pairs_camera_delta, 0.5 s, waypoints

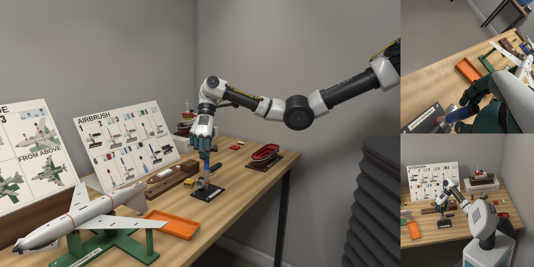R 22 74 1013, 0 95 31, -24 30 -92, 22, tips 15 28 125, 23 65 125, 7 65 125, -10 41 65, -22 40 59. Base. Camera 538, 0 -95 -31

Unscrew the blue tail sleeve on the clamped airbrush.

position x=+1 y=+1 z=+1 rotation rx=-0.1 ry=+53.0 rz=+17.4 grip=+1 thumb thumb_x=+0 thumb_y=+1 thumb_z=+0 index index_x=+0 index_y=+0 index_z=+0 middle middle_x=+0 middle_y=+0 middle_z=+0 ring ring_x=+0 ring_y=+0 ring_z=+0 little little_x=+1 little_y=-1 little_z=+1
